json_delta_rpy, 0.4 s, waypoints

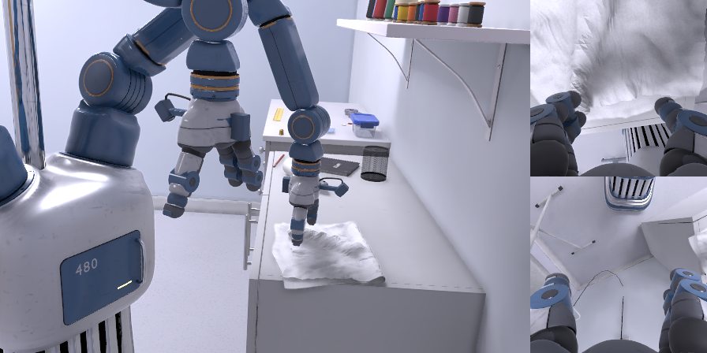R 490 -80 1120, 0 0 -100, 0 100 0, 115, tips 0 -72 116, 15 70 117, -15 70 117. L 404 334 913, -1 2 -100, 36 -93 -2, 86, tips 0 55 115, 15 -53 117, -15 -54 118. Camera 891 -589 1336, -51 81 -29, 84 55 5

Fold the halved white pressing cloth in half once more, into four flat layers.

{"right": {"position": {"x": -0.2, "y": 0.1, "z": 0.1}}, "left": {"position": {"x": -2.0, "y": -31.2, "z": -7.2}, "rotation": {"roll": 0.7, "pitch": 0.1, "yaw": 17.4}, "thumb": {"thumb_x": 0.0, "thumb_y": 0.3, "thumb_z": 0.0}, "index": {"index_x": 0.0, "index_y": -0.4, "index_z": 0.0}, "middle": {"middle_x": 0.0, "middle_y": -0.5, "middle_z": -0.5}}}
